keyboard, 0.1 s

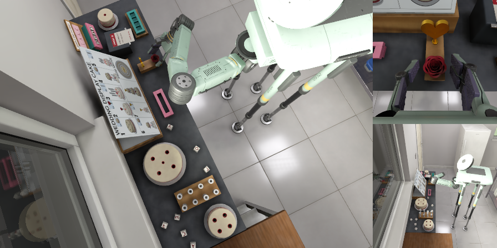R -163 1224 612, -61 74 -29, -42 0 91, 64. Base. Camera 1287, 0 98 21, 100 0 0

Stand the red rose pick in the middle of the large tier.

> x34
